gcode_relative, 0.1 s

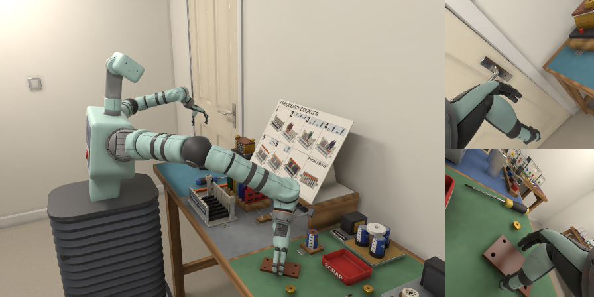R 395 -700 19, 0 0 -100, -70 -72 0, 66, tips 13 0 105, 18 78 105, 3 78 105. L 562 414 147, 0 0 -100, -100 0 0, 66, tips 13 0 104, 18 -78 105, 3 -79 106. Base. Camera -73 -1383 658, 37 87 -33, 91 -40 -2

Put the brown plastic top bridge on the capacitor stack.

T1 G91 G1 X0.5 Y0.2 Z-0.4 A0.0 B0.0 C0.0 S66.2
